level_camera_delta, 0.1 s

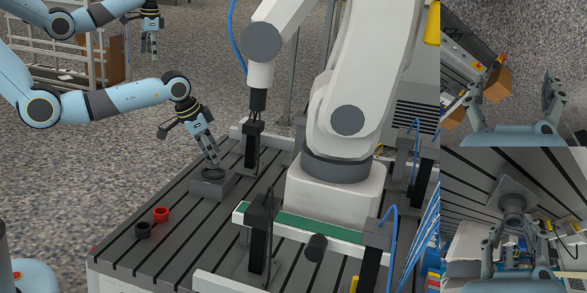R 11 555 1145, 46 88 12, -25 0 97, 39. L -230 419 1658, 0 100 0, -37 0 93, 104. Camera 661, 2 42 91, 100 -5 0

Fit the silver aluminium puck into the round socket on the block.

R503507504500501500488 L500500499
